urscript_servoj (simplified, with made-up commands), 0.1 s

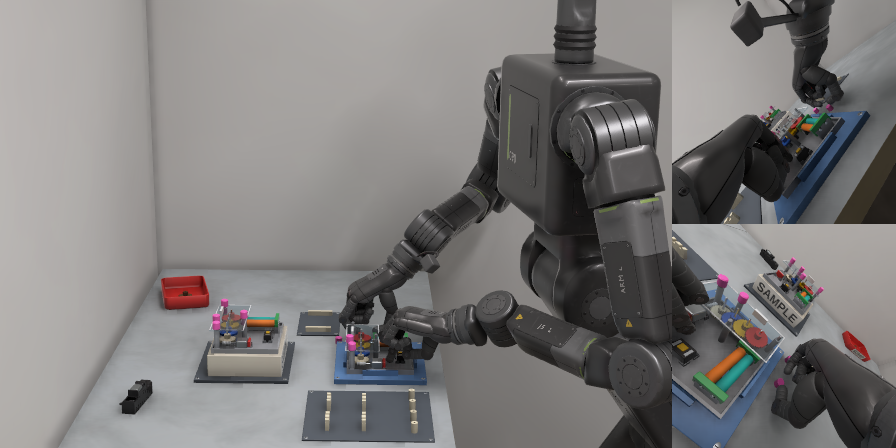R joints -12 48 -38 130 -9 -64 62, 283 -209 12, 7 0 -100, 100 0 7, 9, tips 17 30 106, 18 64 108, 7 43 74, -10 40 66, -22 39 60. L joints -9 21 -61 114 -53 -35 52, 264 -62 29, 51 -25 -82, -64 53 -56, 0, tips 21 -44 80, 18 -47 124, 6 -44 74, -10 -40 66, -22 -39 59. Torso joints 357. Base. Camera 614 1689 762, -14 -95 -27, -99 14 0
right: servoj([-0.2085, 0.8411, -0.6698, 2.2739, -0.1604, -1.1220, 1.0816])
right: rq_move(232)
right: set_thumb([0.017, 0.030, 0.106])
right: set_index([0.018, 0.064, 0.108])
right: set_middle([0.007, 0.043, 0.074])
right: set_ring([-0.010, 0.040, 0.066])
right: set_little([-0.022, 0.039, 0.060])
left: servoj([-0.1652, 0.3611, -1.0561, 1.9832, -0.9275, -0.6128, 0.9152])
left: rq_move(255)
left: set_thumb([0.021, -0.044, 0.080])
left: set_index([0.018, -0.047, 0.124])
left: set_middle([0.006, -0.044, 0.074])
left: set_ring([-0.010, -0.040, 0.066])
left: set_little([-0.022, -0.039, 0.059])
set_torso([0.357])
set_base([0.000, 0.000, 0.0000])

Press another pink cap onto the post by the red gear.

right: servoj([-0.2060, 0.8363, -0.6719, 2.2729, -0.1617, -1.1249, 1.0795])
right: set_index([0.017, 0.064, 0.108])
right: set_middle([0.007, 0.044, 0.073])
right: set_little([-0.021, 0.039, 0.060])
left: servoj([-0.1654, 0.3644, -1.0547, 1.9855, -0.9261, -0.6119, 0.9155])
left: set_index([0.017, -0.048, 0.124])
set_base([0.000, 0.000, 0.0001])
